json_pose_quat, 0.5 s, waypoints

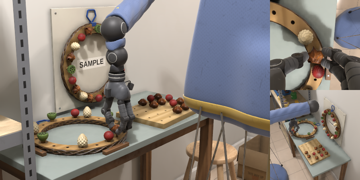R 520 65 62, 1 0 -100, -100 5 -1, 28, tips 0 -26 176, 15 25 178, -15 25 178. Base. Camera -429 1027 546, 65 -72 -25, -75 -67 0
{"arm": {"position": [0.520, 0.065, 0.062], "rotation": [0.004, -0.690, 0.724, -0.004], "gripper": 0.028, "thumb": [0.000, -0.026, 0.176], "index": [0.015, 0.025, 0.178], "middle": [-0.015, 0.025, 0.178]}, "base": [0.000, 0.000, 0.000]}

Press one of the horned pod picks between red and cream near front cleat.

{"arm": {"position": [0.520, 0.065, 0.052], "rotation": [0.005, -0.690, 0.724, -0.004], "gripper": 0.015, "thumb": [0.000, -0.024, 0.176], "index": [0.015, 0.024, 0.177], "middle": [-0.015, 0.024, 0.177]}}
